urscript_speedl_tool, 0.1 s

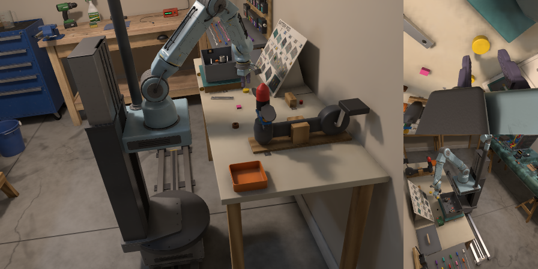R 138 668 1525, 0 100 -1, 57 1 82, 42. Base. Camera 1539, -6 52 85, 99 11 0

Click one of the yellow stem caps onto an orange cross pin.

speedl(in_tool([-0.002, 0.001, 0.010, 0.00, 0.00, 0.00]), a=5)
rq_move(105)
set_base([0.000, 0.000, 0.00])
